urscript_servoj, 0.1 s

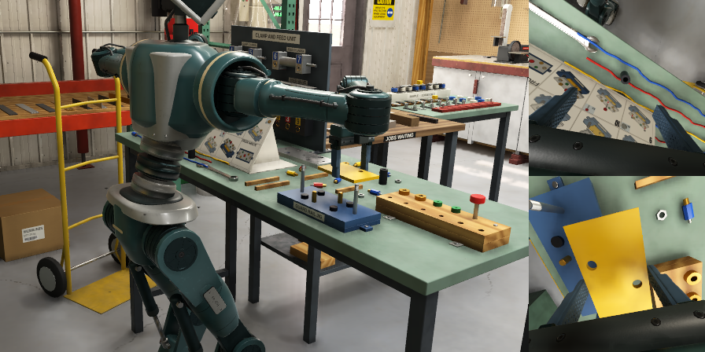R joints 87 72 -86 127 -91 92 -33, 358 -288 107, 1 -2 -100, 100 -5 1, 84. L joints 109 94 -93 134 -79 103 -120, 280 361 173, -1 0 -100, -32 95 0, 110. Torso joints 419. Base. Camera -679 -1328 506, 57 77 -28, 81 -59 3
servoj([1.5126, 1.2572, -1.5009, 2.2100, -1.5952, 1.5990, -0.5683]) # right
rq_move(61) # right
servoj([1.9073, 1.6410, -1.6248, 2.3411, -1.3827, 1.7910, -2.0938]) # left
rq_move(0) # left
set_torso([0.419])
set_base([0.000, 0.000, 0.0000])

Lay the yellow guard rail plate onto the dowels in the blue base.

servoj([1.4863, 1.3570, -1.4929, 2.3756, -1.5958, 1.5879, -0.5372]) # right
rq_move(84) # right
servoj([1.9065, 1.6415, -1.6257, 2.3408, -1.3844, 1.7898, -2.0950]) # left
set_base([0.000, 0.000, -0.0001])
